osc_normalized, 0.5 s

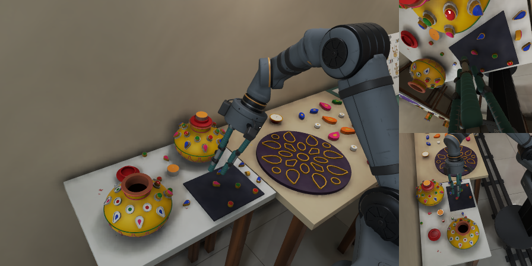R 541 -83 848, 6 41 -91, 15 -91 -39, 31. Base. Camera 69 353 1426, 64 -49 -59, -56 -82 7

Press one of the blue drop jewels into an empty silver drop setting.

[0.091, -0.476, -0.107, -0.370, -0.033, 0.417, 0.52, 0.000, 0.000, 0.000]
